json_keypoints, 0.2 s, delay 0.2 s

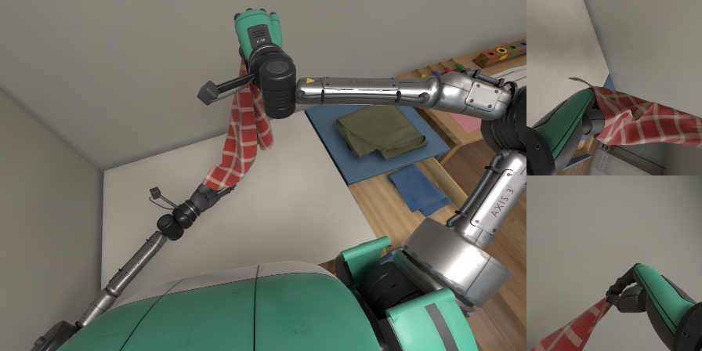R 532 -155 1413, 73 -8 -68, 68 -6 73, 0, tips 15 43 124, 22 51 126, 8 51 125, -13 47 122, -28 49 109. L 468 -24 1083, 8 -91 40, -74 21 63, 0, tips 15 -47 125, 22 -53 126, 5 -48 126, -12 -47 122, -28 -49 109. Base. Camera 45 -62 1714, 51 -8 -86, -30 -95 -9
{"right": {"points": [445.1, -146.1, 1494.4, 525.5, -154.6, 1405.2, 539.1, -155.7, 1419.8], "thumb": [15.2, 43.4, 124.3], "index": [22.3, 50.6, 125.8], "middle": [7.9, 51.2, 125.1], "ring": [-12.9, 46.9, 121.7], "little": [-27.9, 48.6, 109.4]}, "left": {"points": [458.3, 85.3, 1035.6, 460.2, -22.2, 1089.8, 475.1, -26.5, 1077.1], "thumb": [15.3, -46.6, 124.6], "index": [22.0, -52.6, 126.4], "middle": [4.6, -48.1, 125.9], "ring": [-12.5, -47.3, 121.5], "little": [-27.9, -49.2, 109.2]}, "base": [0.0, 0.0, 0.000]}

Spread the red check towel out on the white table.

{"right": {"points": [445.2, -145.9, 1494.8, 525.6, -154.5, 1405.5, 539.4, -155.6, 1420.4], "thumb": [20.8, 83.5, 99.9], "index": [18.3, 24.9, 112.1], "middle": [4.6, 38.3, 118.2], "ring": [-12.9, 46.8, 121.7]}, "left": {"points": [487.3, 96.5, 1051.1, 476.3, -14.1, 1097.3, 492.0, -18.7, 1085.8], "thumb": [21.5, -88.4, 99.9], "index": [18.3, -25.9, 113.1], "middle": [5.1, -34.6, 118.2], "ring": [-12.5, -47.2, 121.5]}, "base": [0.1, 0.1, 0.000]}
